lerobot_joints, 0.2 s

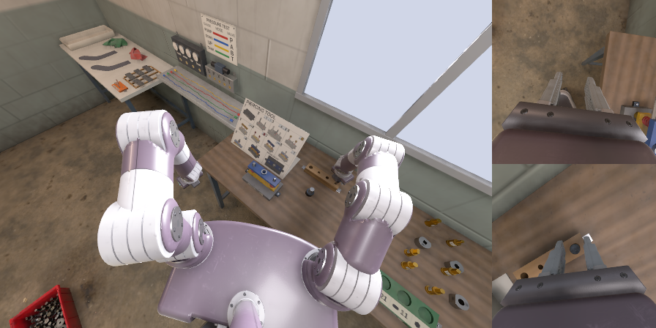R joints 15 59 25 72 -79 15 -68, 543 -376 91, 27 -33 -91, -78 -63 0, 37. L joints 20 -8 73 104 -123 17 -22, 321 343 194, 23 35 -91, 83 -55 0, 44. Torso joints 891. Base. Camera 11 15 904, 53 12 -84, 21 -98 0
{"right_j1.pos": 15.1, "right_j2.pos": 58.7, "right_j3.pos": 25.5, "right_j4.pos": 72.2, "right_j5.pos": -79.4, "right_j6.pos": 14.5, "right_j7.pos": -67.7, "right_grip.pos": 39, "left_j1.pos": 20.0, "left_j2.pos": -7.6, "left_j3.pos": 72.7, "left_j4.pos": 104.4, "left_j5.pos": -123.1, "left_j6.pos": 17.4, "left_j7.pos": -22.0, "left_grip.pos": 47, "t1.pos": 890.8, "forward.pos": 0.0, "left.pos": 0.0, "turn_left.pos": 0.0}

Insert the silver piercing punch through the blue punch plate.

{"right_j1.pos": 15.2, "right_j2.pos": 58.9, "right_j3.pos": 25.1, "right_j4.pos": 72.4, "right_j5.pos": -79.0, "right_j6.pos": 14.5, "right_j7.pos": -68.2, "right_grip.pos": 0, "left_j1.pos": 20.0, "left_j2.pos": -7.6, "left_j3.pos": 72.6, "left_j4.pos": 104.4, "left_j5.pos": -123.1, "left_j6.pos": 17.4, "left_j7.pos": -22.0, "left_grip.pos": 47, "t1.pos": 890.7, "forward.pos": 0.0, "left.pos": 0.0, "turn_left.pos": 0.0}
